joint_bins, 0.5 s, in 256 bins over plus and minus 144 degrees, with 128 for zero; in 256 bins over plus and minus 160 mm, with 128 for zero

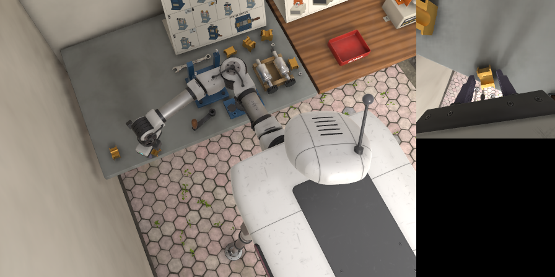R joints 4 89 -99 107 -93 82 -119, 557 361 24, -1 -1 -100, 66 -75 0, 48. Torso joints 649. Base. Camera -6 351 1587, 31 -12 -94, -39 -92 -1

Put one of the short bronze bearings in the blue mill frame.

128 128 128 128 128 128 128 18 128 128 128 128
